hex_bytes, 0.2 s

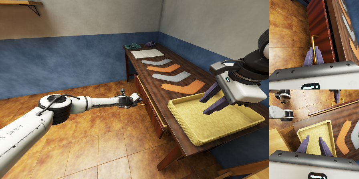R 293 298 231, 3 98 17, 17 -17 97, 44. L 47 580 508, 49 64 59, 68 -71 20, 12. Base. Head 0 42. Camera 1286, 0 67 74, 100 0 0

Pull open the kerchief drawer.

800800800800800800A8A7CD86B862800800800FFF800800800800800
